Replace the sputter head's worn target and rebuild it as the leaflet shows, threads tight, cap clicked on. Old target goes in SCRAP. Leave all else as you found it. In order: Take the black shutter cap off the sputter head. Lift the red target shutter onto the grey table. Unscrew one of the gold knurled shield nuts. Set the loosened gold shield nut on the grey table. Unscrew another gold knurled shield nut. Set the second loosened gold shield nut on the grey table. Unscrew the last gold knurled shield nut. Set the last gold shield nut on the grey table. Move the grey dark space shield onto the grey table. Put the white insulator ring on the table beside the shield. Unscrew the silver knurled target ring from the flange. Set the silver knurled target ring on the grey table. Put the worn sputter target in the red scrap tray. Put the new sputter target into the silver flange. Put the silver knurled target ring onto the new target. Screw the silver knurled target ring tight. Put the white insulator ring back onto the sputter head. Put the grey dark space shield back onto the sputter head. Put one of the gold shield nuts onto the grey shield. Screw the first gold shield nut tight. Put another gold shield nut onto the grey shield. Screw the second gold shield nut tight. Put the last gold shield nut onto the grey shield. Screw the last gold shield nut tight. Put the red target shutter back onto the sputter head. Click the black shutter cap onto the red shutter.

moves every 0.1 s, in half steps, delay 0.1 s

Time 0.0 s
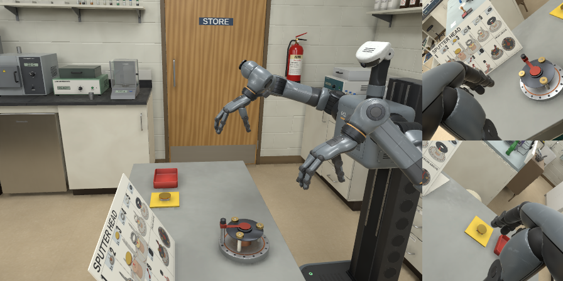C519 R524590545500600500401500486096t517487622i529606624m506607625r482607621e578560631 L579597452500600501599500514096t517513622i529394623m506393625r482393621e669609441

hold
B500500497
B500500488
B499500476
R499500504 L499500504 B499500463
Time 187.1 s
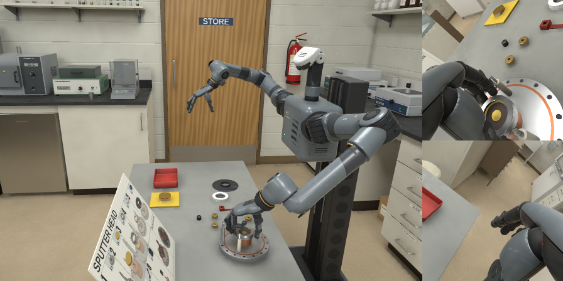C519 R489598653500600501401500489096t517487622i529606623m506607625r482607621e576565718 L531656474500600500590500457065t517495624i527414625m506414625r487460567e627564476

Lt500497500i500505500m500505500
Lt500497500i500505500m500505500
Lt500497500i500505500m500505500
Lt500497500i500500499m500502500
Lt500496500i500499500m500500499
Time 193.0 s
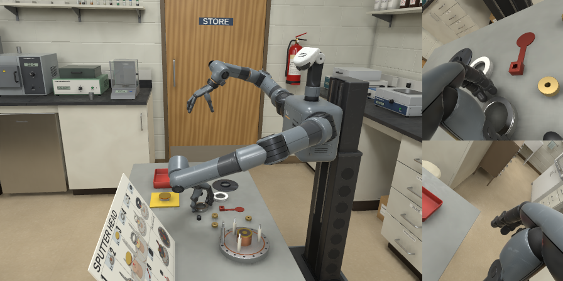C519 R489598653500600501401500489096t517487622i529606623m506607625r482607621e576565718 L494666533500600500429500430057t517487624i527414626m506415624r487460564e553591496

L514448479t499514499m500493501
L528444458t499513500m500494501r500500503
L540442436500502500500t500504500
L551442418
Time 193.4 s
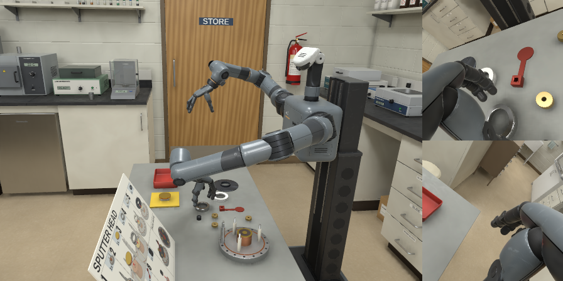C519 R489598654500600501401500489096t517487622i529606623m506607625r482607621e576565718 L497657528500600500429499430071t516497624i527411625m506410625r487460567e557586491

L557440410e564456453
L560440406
L561448405
L562460401500502500500
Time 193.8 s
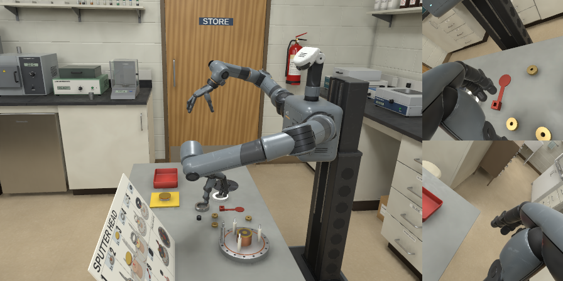C519 R489598653500600501401500489096t517487622i529606623m506607625r482607621e576565718 L509644509499600500428500430071t517497624i528410624m506410625r487460567e571577481

L563476397
L562490399
L557498410499500498500
L547500424
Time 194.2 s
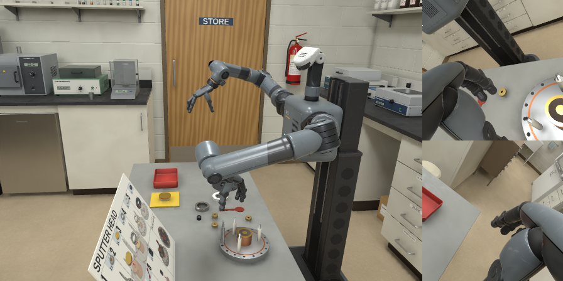C519 R489598653500600501401500489096t517487622i529606623m506607625r482607621e576565718 L522638488499600501428500431071t517497624i528410624m506410625r487460567e586573475

L536500441
L526500457
L514500477498502499500
hold
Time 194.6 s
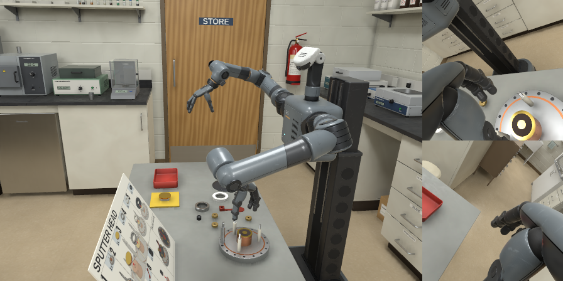C519 R489598653500600501401500489096t517487622i529606623m506607625r482607621e576565718 L530638474500600501428500431071t517497624i528410624m506410625r487460567e592572473

hold
hold
hold
L500516500t500498500i500504500m500503500
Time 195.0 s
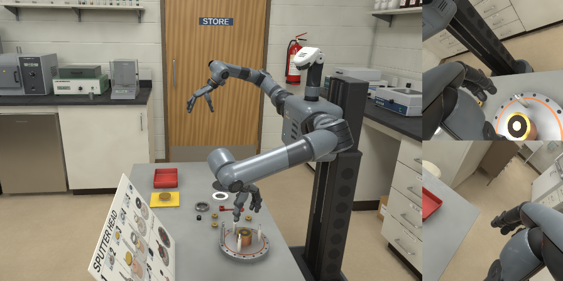C519 R489598653500600501401500489096t517487622i529606623m506607625r482607621e576565718 L531638473500600500427500432071t517497624i528410624m506410625r487460567e593572473

L498534499t500496500m500504500
L498548499501498498500
L498554499t500496500i500503500
L500552500t500499500i500500501
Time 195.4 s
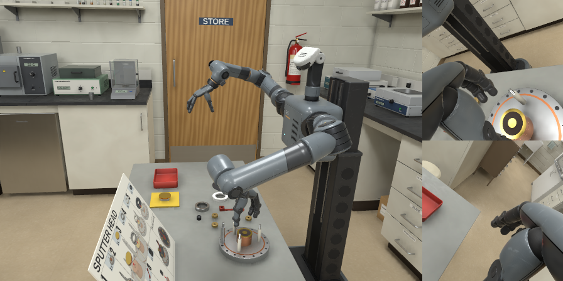C519 R489598653500600501401500489096t517487622i529606623m506607625r482607621e576565718 L530644473501600500427500431064t517494624i527414624m506413625r487460567e591574473

L500546500t500497500i500502500m500502500e487506503
L500536500t500500499i500499500m500501500e489502503
L500524500e494508500
L500514500t500501500m500499500
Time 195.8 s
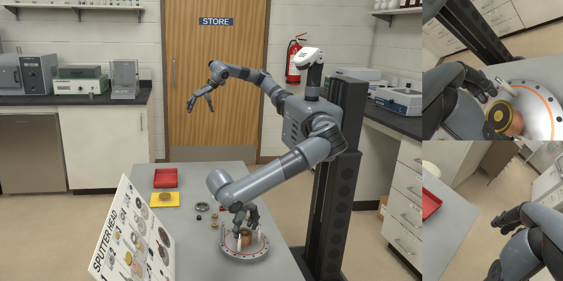C519 R489598653500600501401500489096t517487622i529606623m506607625r482607621e576565718 L530654473501600500428501431060t517491624i527415625m506414625r487460567e588576474

hold
hold
hold
Lt500497500i500503500m500503500
Lt500495500i500505500m500505500
